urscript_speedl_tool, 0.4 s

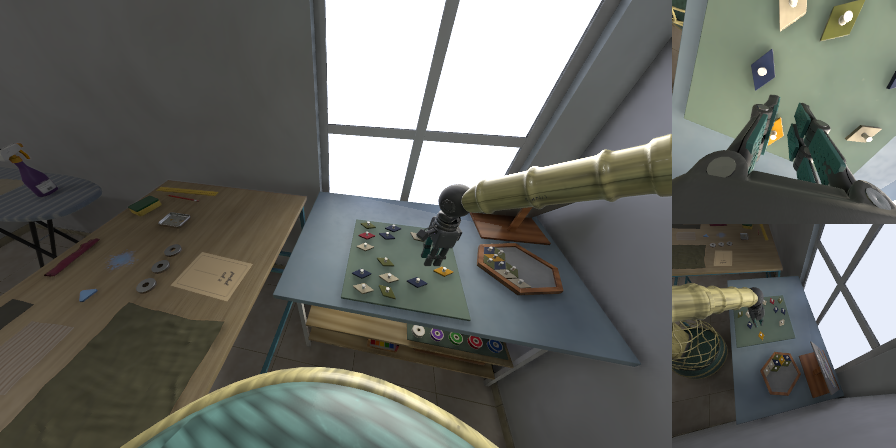R 315 581 484, 0 100 1, 0 -1 100, 23. Camera 670, 0 67 75, 100 0 0

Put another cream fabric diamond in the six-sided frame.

speedl(in_tool([0.215, -0.045, 0.013, 0.02, 0.00, -0.29]), a=5)
rq_move(203)
